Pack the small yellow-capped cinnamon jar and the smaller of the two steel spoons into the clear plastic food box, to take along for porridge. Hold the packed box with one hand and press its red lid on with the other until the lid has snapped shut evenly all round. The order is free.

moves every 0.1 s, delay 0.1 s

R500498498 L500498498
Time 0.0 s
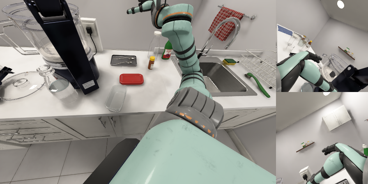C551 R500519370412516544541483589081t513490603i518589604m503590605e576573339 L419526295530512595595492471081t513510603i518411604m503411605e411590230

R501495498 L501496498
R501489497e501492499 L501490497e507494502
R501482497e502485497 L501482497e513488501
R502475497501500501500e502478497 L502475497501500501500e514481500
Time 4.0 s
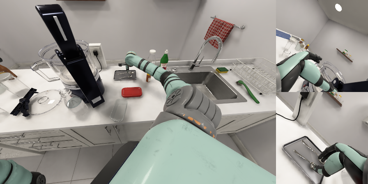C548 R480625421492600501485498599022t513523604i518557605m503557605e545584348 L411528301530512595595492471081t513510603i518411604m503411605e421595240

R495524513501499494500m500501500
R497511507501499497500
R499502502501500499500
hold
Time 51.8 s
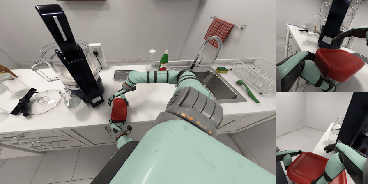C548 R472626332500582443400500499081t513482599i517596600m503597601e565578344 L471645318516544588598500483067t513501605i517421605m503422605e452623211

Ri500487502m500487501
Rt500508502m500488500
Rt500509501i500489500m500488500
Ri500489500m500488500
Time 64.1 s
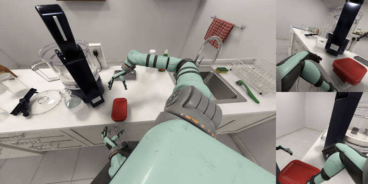C548 R471604349500582443400500499081t513490603i517588605m503589606e562566349 L468633296516544588598500482081t512510603i518411604m503411605e454627188

L487472488e494499493
L489475491e497499496
L492482494e498500498
L495488495
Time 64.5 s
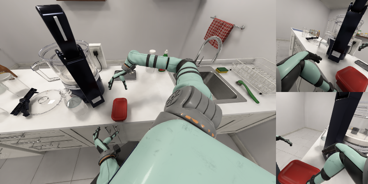C548 R471604349500582443400500499081t513490603i517588605m503589606e562566349 L462622291516544588598500482081t512510603i518411604m503411605e451627184

hold
hold
L500499499
hold
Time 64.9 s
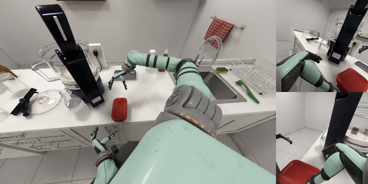C548 R471604349500582443400500499081t513490603i517588605m503589606e562566349 L462620290516544588598500483081t512510603i518411604m503411605e450627184

hold
hold
hold
hold
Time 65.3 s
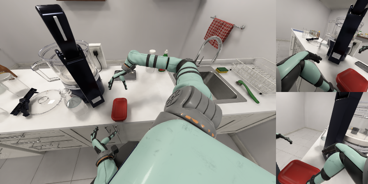C548 R471604349500582443400500499081t513490603i517588605m503589606e562566349 L462620290516544588598500483081t512510603i518411604m503411605e450627184

hold
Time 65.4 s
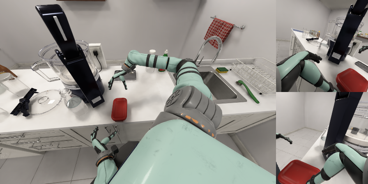C548 R471604349500582443400500499081t513490603i517588605m503589606e562566349 L462620290516544588598500483081t512510603i518411604m503411605e450627184

hold
hold
hold
hold
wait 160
done
